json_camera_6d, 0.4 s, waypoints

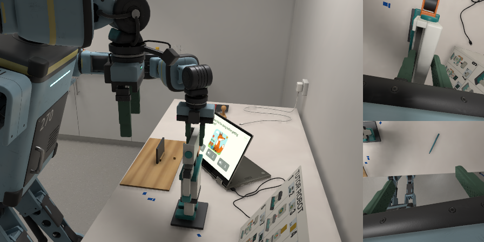R -103 -5 698, -1 92 39, -2 39 -92, 110. L 42 63 1082, -2 92 39, 98 9 -17, 29. Base. Camera 757, 1 -92 -39
{"right": {"position": [-0.103, -0.005, 0.698], "rotation": [1.000, 0.020, -0.011, -0.018, 0.386, -0.923], "gripper": 0.110}, "left": {"position": [0.042, 0.063, 1.082], "rotation": [0.188, -0.380, 0.906, 0.982, 0.088, -0.167], "gripper": 0.029}, "base": [0.000, 0.000, 0.000]}

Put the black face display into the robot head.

{"right": {"position": [-0.103, -0.006, 0.698], "rotation": [1.000, 0.020, -0.011, -0.018, 0.386, -0.922], "gripper": 0.110}, "left": {"position": [0.042, 0.061, 1.080], "rotation": [0.190, -0.382, 0.904, 0.982, 0.089, -0.169], "gripper": 0.036}, "base": [0.000, 0.000, 0.000]}
